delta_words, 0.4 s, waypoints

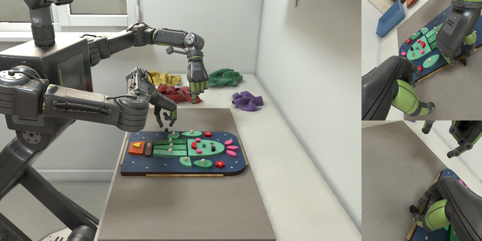R -53 583 1209, 0 100 -1, 99 0 16, 12, tips 15 28 125, 15 66 125, 6 43 74, -10 41 66, -21 39 59. L 53 496 1276, 0 100 0, -10 0 100, 40, tips 15 -9 125, 15 -84 126, 6 -43 74, -10 -40 66, -21 -40 59. Base. Camera 1433, 0 43 90, 100 -1 0

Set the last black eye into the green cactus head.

R right 1 down 20 away 1 tipaway 0 open 1t500500500i500500500m500500500r500500500l500500499 L right 0 open 1t500501500i500500500m500500500r500500500l500500500 B500500500
